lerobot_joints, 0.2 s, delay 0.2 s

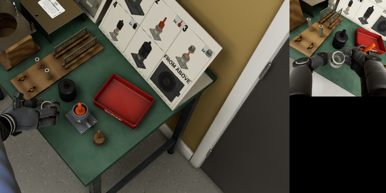R joints 118 7 -120 122 -41 -36 -123, 703 218 89, 61 43 -66, 70 -68 21, 27, tips 0 -25 176, 15 23 177, -15 26 178. Torso joints 561. Base. Camera 701 -387 1376, 22 38 -90, 94 -34 8
{"j1.pos": 118.1, "j2.pos": 7.0, "j3.pos": -119.8, "j4.pos": 122.3, "j5.pos": -41.3, "j6.pos": -36.5, "j7.pos": -123.1, "grip.pos": 18, "thumb_x.pos": 0.0, "thumb_y.pos": -24.9, "thumb_z.pos": 176.0, "index_x.pos": 15.2, "index_y.pos": 22.7, "index_z.pos": 176.7, "middle_x.pos": -15.2, "middle_y.pos": 26.4, "middle_z.pos": 178.2, "t1.pos": 561.1, "forward.pos": 0.0, "left.pos": 0.0, "turn_left.pos": 0.0}

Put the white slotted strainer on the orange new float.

{"j1.pos": 123.4, "j2.pos": 10.3, "j3.pos": -116.9, "j4.pos": 120.5, "j5.pos": -43.2, "j6.pos": -28.3, "j7.pos": -123.2, "grip.pos": 8, "thumb_x.pos": 0.0, "thumb_y.pos": -20.7, "thumb_z.pos": 174.9, "index_x.pos": 15.2, "index_y.pos": 23.1, "index_z.pos": 176.7, "middle_x.pos": -15.2, "middle_y.pos": 20.5, "middle_z.pos": 176.6, "t1.pos": 560.7, "forward.pos": -0.1, "left.pos": 0.0, "turn_left.pos": 0.0}
